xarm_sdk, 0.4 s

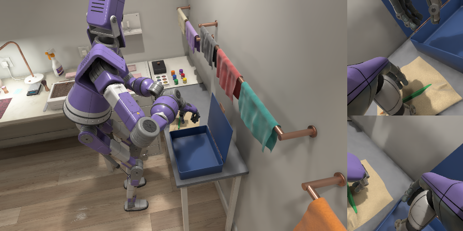R 414 -153 854, -8 -2 -100, 96 27 -9, 39, tips 15 20 124, 21 74 125, 4 74 125, -12 75 122. L 371 -21 776, 0 0 -100, -97 22 0, 43, tips 15 -18 124, 21 -77 125, 4 -76 125, -12 -77 122. Base. Camera 232 -1137 1757, 8 75 -65, 99 -16 -6
right.set_servo_cartesian([414.2, -152.6, 854.1, -175.1, -0.1, 105.6])
right.set_gripper_position(349)
right.move_thumb(14.9, 19.9, 124.2)
right.move_index(20.7, 74.2, 125.4)
right.move_middle(4.2, 74.4, 125.1)
right.move_ring(-12.4, 74.9, 121.7)
left.set_servo_cartesian([370.8, -21.4, 776.0, -179.8, 0.1, -102.9])
left.set_gripper_position(385)
left.move_thumb(15.1, -18.2, 124.0)
left.move_index(21.3, -76.8, 125.2)
left.move_middle(4.0, -76.5, 124.9)
left.move_ring(-12.5, -77.3, 121.6)
base.move(0.0, 0.0, 0.0)

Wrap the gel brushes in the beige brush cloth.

right.set_servo_cartesian([418.1, -138.7, 848.3, -175.9, -0.1, 103.4])
right.set_gripper_position(346)
right.move_thumb(14.9, 20.2, 124.2)
right.move_middle(4.1, 74.8, 125.2)
right.move_ring(-12.5, 74.7, 121.7)
left.set_servo_cartesian([406.1, 5.9, 777.3, -179.9, 0.2, -108.3])
left.set_gripper_position(316)
left.move_thumb(15.1, -24.5, 123.7)
left.move_index(21.3, -71.8, 125.1)
left.move_middle(4.0, -73.6, 124.9)
left.move_ring(-12.5, -74.0, 121.5)
base.move(0.0, -0.1, 0.0)
